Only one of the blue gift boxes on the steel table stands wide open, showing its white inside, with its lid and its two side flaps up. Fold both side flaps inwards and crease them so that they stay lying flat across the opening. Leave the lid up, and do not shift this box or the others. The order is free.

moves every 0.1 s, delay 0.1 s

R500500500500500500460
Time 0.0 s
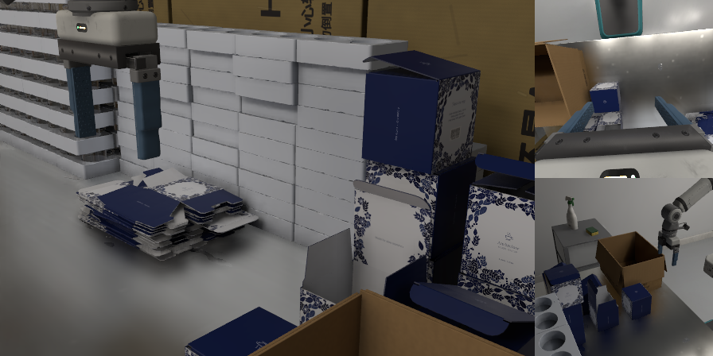C518 R460539394499600500429500570110e402440335

R507505506502500500460
R518512515505501500460
R529520525508501500460
R536525531509501500460
R539527533510501500460
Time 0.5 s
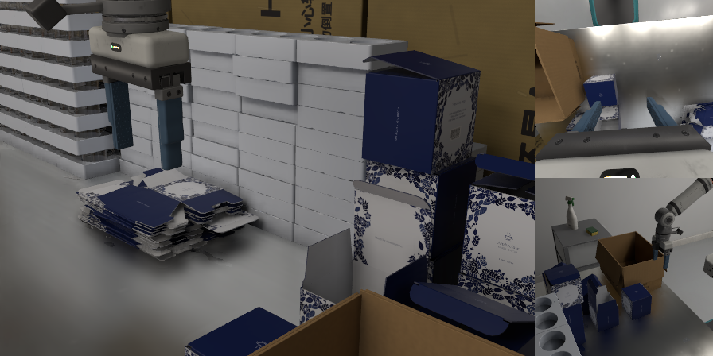C518 R469545402499600507429494570076e408443340

R540528534511501500460
R540528533512501500460
R540527534512501500460
R540526534511502499460
R541525535511502499464
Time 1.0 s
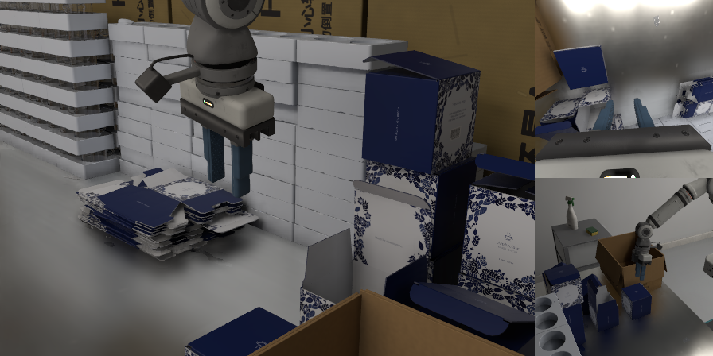C518 R489559420498596526431480569031e426455352

R541525535512501500500
R540525534512501500500
R536524530510501499500
R530522526509501499500
R520515518507501500500
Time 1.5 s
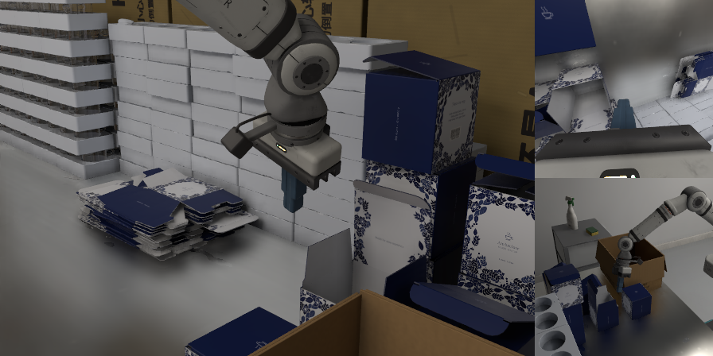C518 R509572437499590543432467566000e443473361

R511508509
R504502503
R501499501501500499500
R500499500
hold
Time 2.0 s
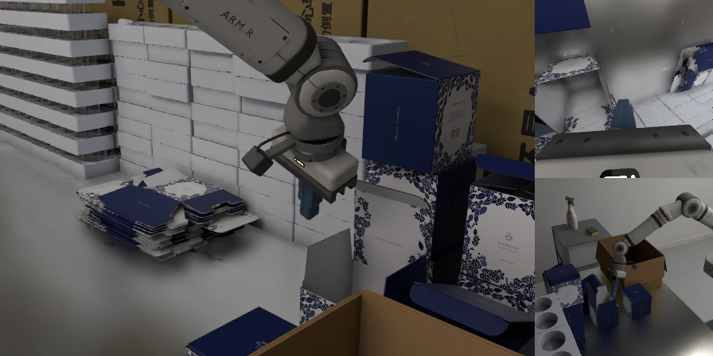C518 R513576441499588548433464565000e448480364

hold
hold
R505508509505500505500
R510517517510501510500
R514524516512501513500
R514520509512500513500
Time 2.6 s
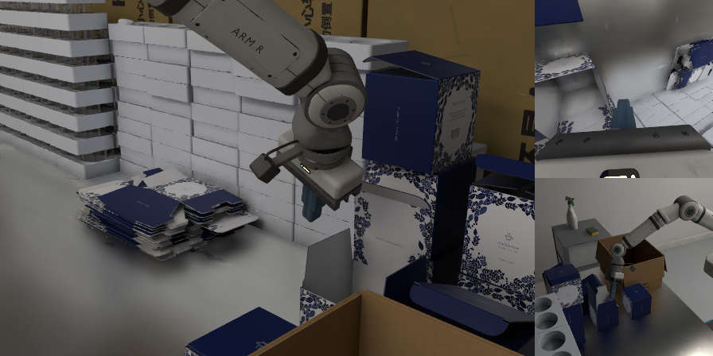C518 R515579444494584554436455562000e452486365

R515514496510500509500
R517510486506500505500
R516509483503500502500
R514512485500500500500
R511515488495500495500
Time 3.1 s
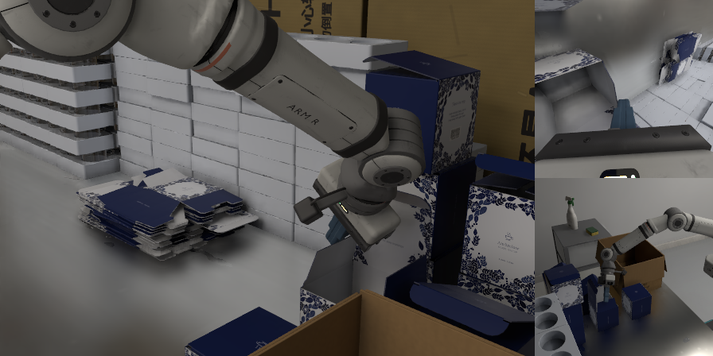C518 R523586442482574565443439555000e462501362

R509516491490500489500
R506517494487500486500
R504518496486500486500
R502518498486500487500
R501517499487501488500
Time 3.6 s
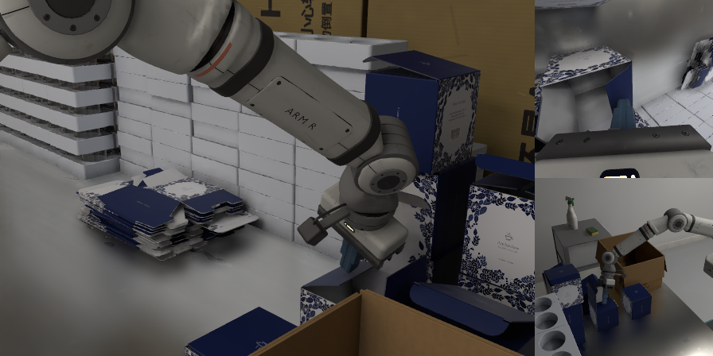C518 R527595438496586551434459563000e461501364

R500512500492500492500
R500507500497500496500
hold
hold
hold
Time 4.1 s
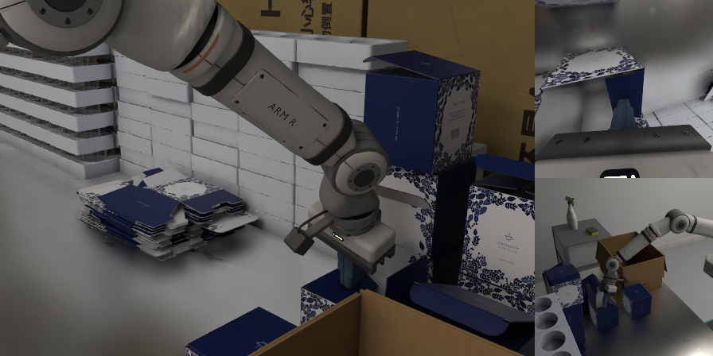C518 R528601438507591541430475568000e458500368

hold
R507490493496500497500
R513480487493500493500
R516474483492500491500
R516473483491500491500
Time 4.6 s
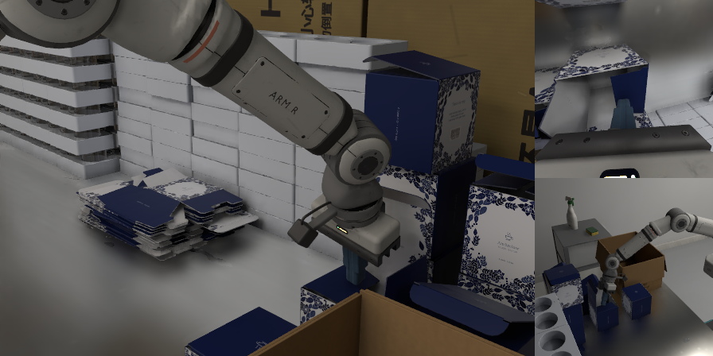C518 R530597435512592536429482569000e457498367

R519469481488500488500
R522466479485500485500
R524473476483500483500
R525485475482501483500
R522497478482501483500
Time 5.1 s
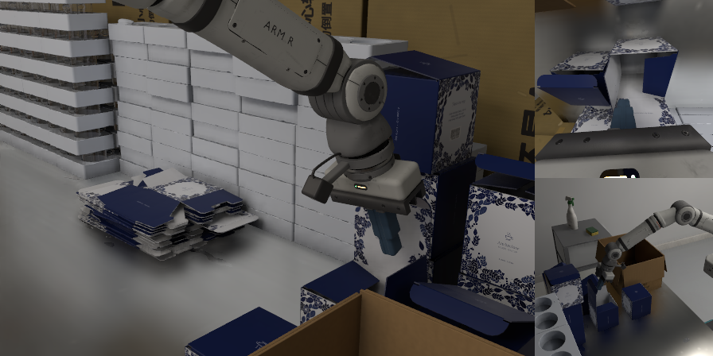C518 R541582425534593515429514569000e453489366

R516503484483500483500
R506508492483500483500
R499510500483500483500
R490510510488500488500
R484510516493500493500
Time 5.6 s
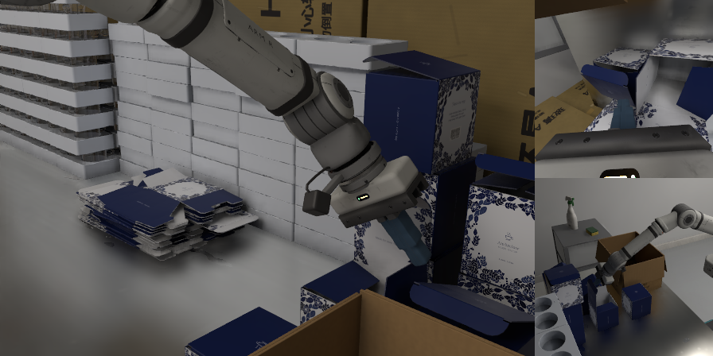C518 R547584419562577487441557557000e449493374

R483509516
R484512515500500500500
R488515512505500506500
R491517508510500511500
R494517505513500513500
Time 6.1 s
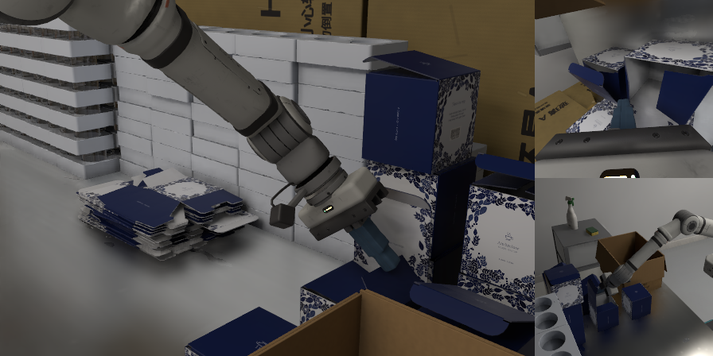C518 R540589426563576486442558557000e447496378

R496518504514500514500
R498519503514500514500
R500518501513500512500
R500512500508500507500
R500506499504499503500
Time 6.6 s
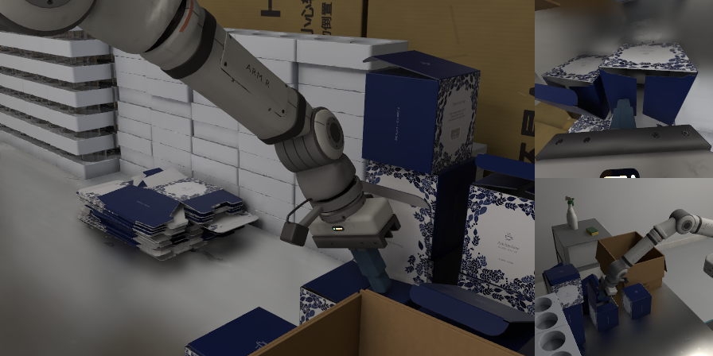C518 R538599428543590505432528567000e452498373

R499502500
hold
R500500500
hold
hold
R497482501502500503500
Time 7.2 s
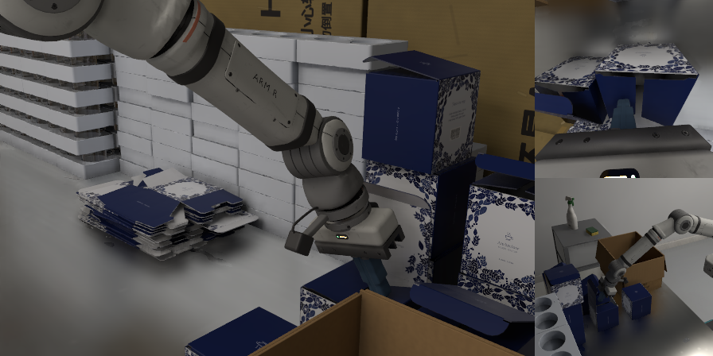C518 R538600428540591509430524567000e453498372

R492463502505500505540
R485449499507501507540
R479449495508500508540
R474452490507500508540
R472456486507500507540
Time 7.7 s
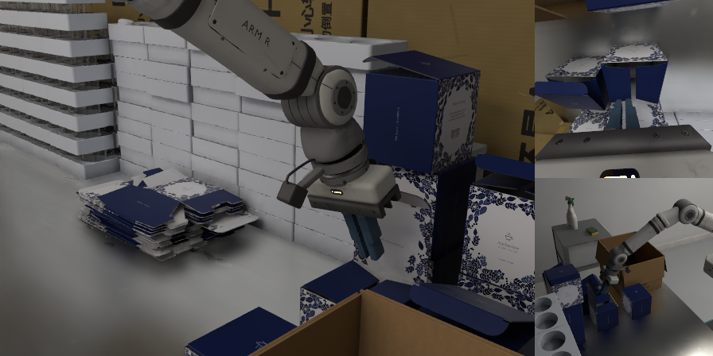C518 R532583427532593517429512569010e449485367

R475466486505500506540
R481477488503500504540
R489489492501500502540
R495494496500500501540
R498497499500500501540
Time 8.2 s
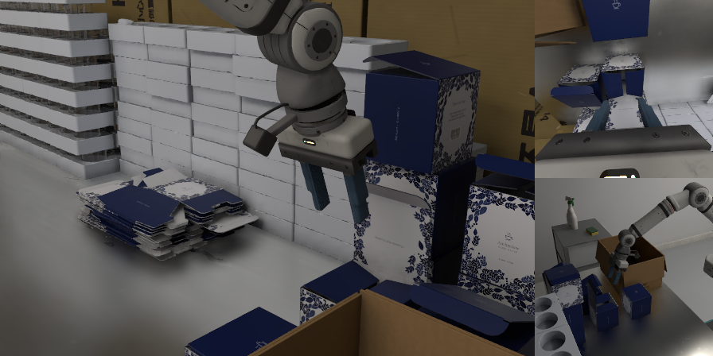C518 R521567421524594524428500570055e441469358

R500500500500500500540
R500500500500500500537
hold
hold
hold
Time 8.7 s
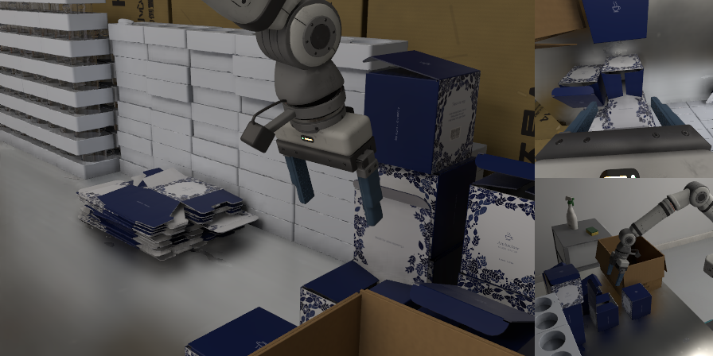C518 R521567421524594524428500570100e441469358

hold
hold
hold
hold
hold
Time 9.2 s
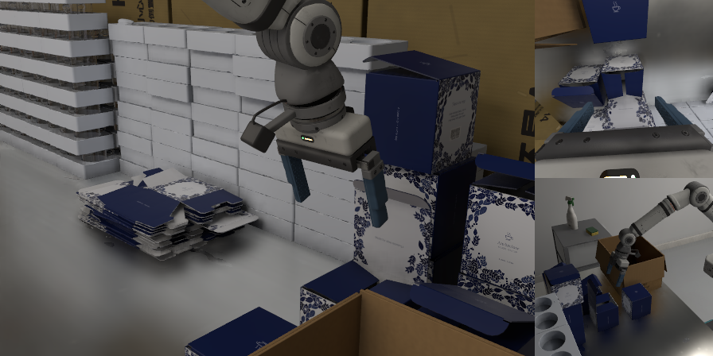C518 R521567421524594524428500570110e441469358

hold
hold
hold
hold
hold
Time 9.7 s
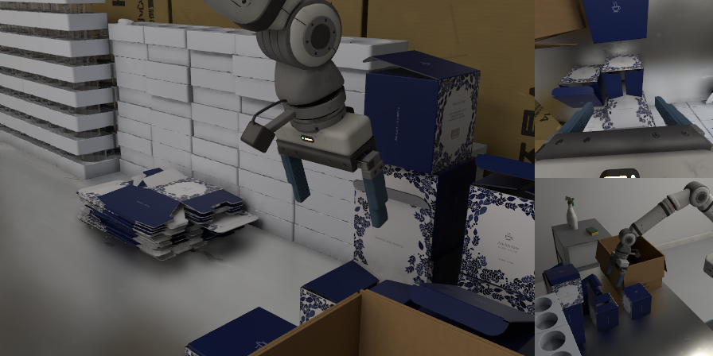C518 R521567421524594524428500570110e441469358

done
